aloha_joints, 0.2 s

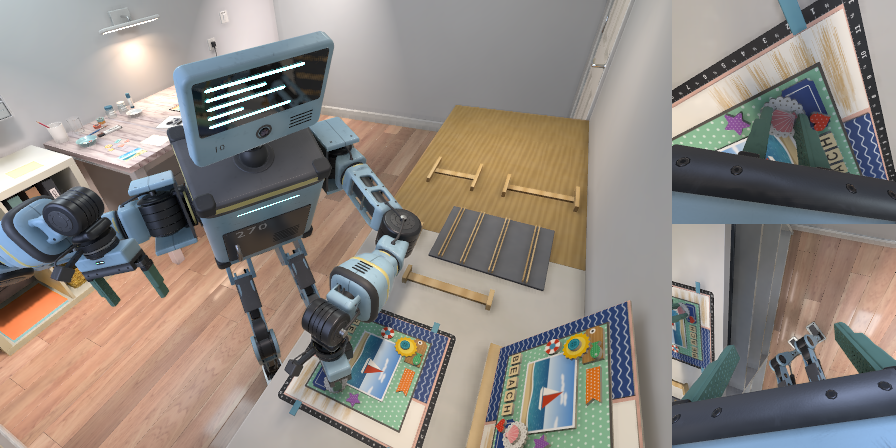R joints 137 89 -63 140 -61 103 -92, 302 -338 246, 22 13 -97, -48 -85 -22, 110. L joints 111 4 -81 71 78 -94 -30, 554 -25 28, 0 0 -100, -100 10 0, 27. Torso joints 362. Base. Camera 958 -168 819, -71 32 -63, 46 89 -7
[1.929, 0.063, -1.422, 1.233, 1.367, -1.642, -0.518, 0.25, 2.392, 1.546, -1.102, 2.437, -1.065, 1.805, -1.610, 1.00, 0.362, 0.000, 0.000, 0.000]

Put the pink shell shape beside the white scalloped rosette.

[1.929, 0.063, -1.422, 1.233, 1.367, -1.642, -0.519, 0.38, 2.392, 1.546, -1.102, 2.437, -1.065, 1.805, -1.610, 1.00, 0.362, 0.000, 0.000, 0.000]
